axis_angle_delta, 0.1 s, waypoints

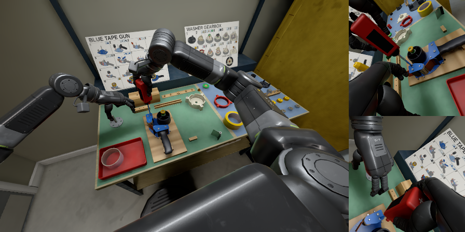R 498 -68 239, -2 1 -100, 85 52 -2, 35, tips 22 20 124, 24 71 125, 7 69 125, -10 43 56, -22 42 51. L 480 59 156, 0 0 -100, -20 98 0, 84, tips 15 3 124, 23 -96 125, 6 -97 125, -10 -40 66, -22 -39 59. Base. Head -22 51. Camera 67 -29 578, 58 -24 -78, -38 -93 0

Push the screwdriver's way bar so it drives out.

right position: 0.0 0.0 0.7; rotation: 0.52 -0.55 0.66 0.5; gripper: 1.9; thumb: 0.0 5.0 -2.4; index: -0.3 -2.7 -0.9; middle: -0.3 -2.4 -1.2; ring: 0.0 0.0 0.0; little: 0.0 0.0 0.0
left position: 0.0 0.0 0.0; rotation: 0.19 0.28 0.94 0.5; gripper: 8.3; middle: 0.0 0.1 0.0; ring: 0.0 0.0 0.0; little: 0.0 0.0 0.0
base: 0.0 0.0 0.0
